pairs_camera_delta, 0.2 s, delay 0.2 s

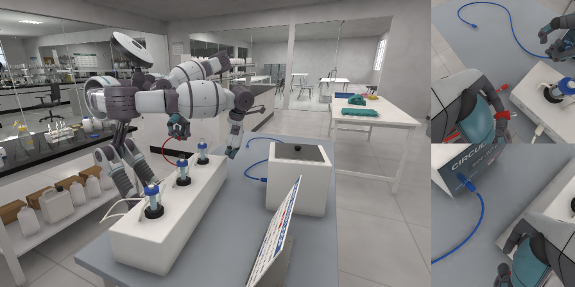R 73 25 1031, -10 46 88, -23 85 -47, 10, tips 24 37 133, 26 79 136, 9 54 93. L -176 -17 1055, -7 96 -27, -66 -25 -71, 2, tips 24 -41 133, 27 -72 135, 9 -55 79. Base. Camera 1360, -2 -94 -33

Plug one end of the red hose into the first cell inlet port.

R: position x=+0 y=-1 z=+0 rotation rx=+0.0 ry=+0.0 rz=-0.1 thumb thumb_x=+0 thumb_y=+0 thumb_z=+0 index index_x=+0 index_y=+0 index_z=+0 middle middle_x=+0 middle_y=+0 middle_z=+0 | L: position x=-20 y=+67 z=+7 rotation rx=-0.3 ry=-15.8 rz=-9.0 grip=-2 thumb thumb_x=+1 thumb_y=-11 thumb_z=-5 index index_x=+2 index_y=+12 index_z=-6 middle middle_x=+0 middle_y=+0 middle_z=+0 | base forward=+0 left=+0 turn_left=+0.0
